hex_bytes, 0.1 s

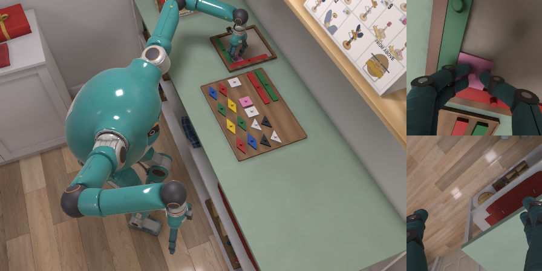R -92 1196 472, 0 100 0, 26 0 96, 126, tips 0 -75 146, 12 74 147, -12 74 147. L 151 1408 1453, 0 100 0, 81 0 59, 13, tips 0 16 145, 12 -14 146, -12 -15 146. Base. Camera 1443, -1 82 57, 100 1 0

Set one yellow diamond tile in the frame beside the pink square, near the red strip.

8008008008008008000008008008008008008008008008008008007D3800800800E3C800800800800800800800800800800800800
